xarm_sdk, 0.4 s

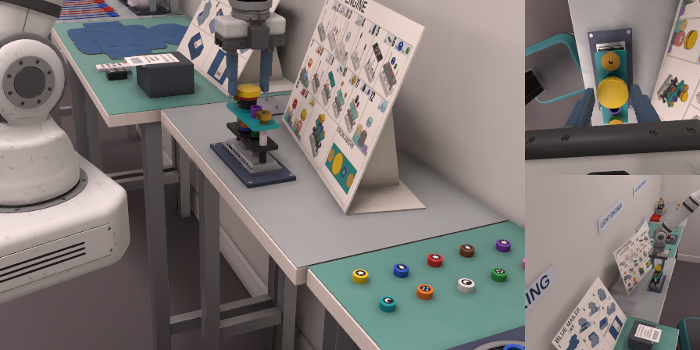R 472 35 141, 1 3 -100, 97 -25 0, 48. Base. Camera -191 -827 481, 57 70 -42, 78 -62 2
arm.set_servo_cartesian([471.5, 34.6, 141.4, -180.0, -1.7, 75.3])
arm.set_gripper_position(372)
base.move(0.0, 0.0, 0.0)

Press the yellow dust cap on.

arm.set_servo_cartesian([472.1, 34.9, 152.9, -180.3, -0.3, 75.3])
base.move(-0.1, 0.0, 0.0)
